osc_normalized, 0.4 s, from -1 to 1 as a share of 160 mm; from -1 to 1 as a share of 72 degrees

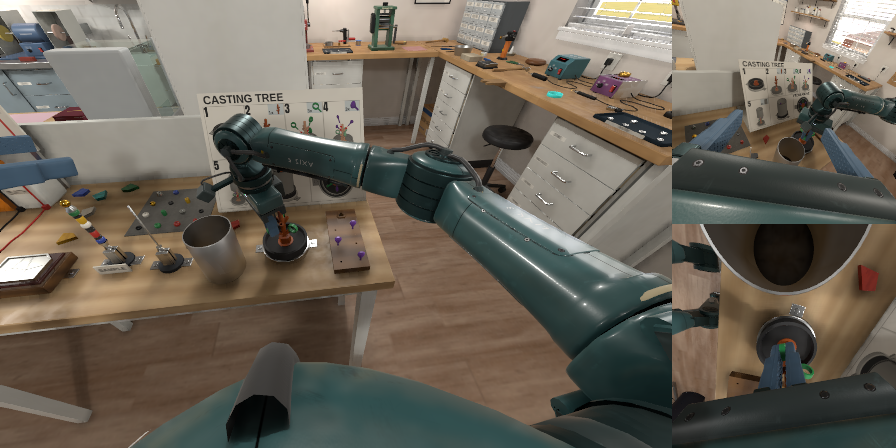R 512 39 78, 3 -6 -100, 91 42 0, 7. L 451 277 313, 70 -65 -29, -68 -74 2, 110. Base. Camera 109 -17 462, 70 -15 -70, -21 -98 0

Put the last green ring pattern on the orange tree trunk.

[0.005, 0.000, 0.000, 0.000, 0.000, 0.000, 0.61, 0.000, 0.000, 0.000, 0.000, 0.000, 0.000, -1.00, 0.000, 0.000, 0.000]
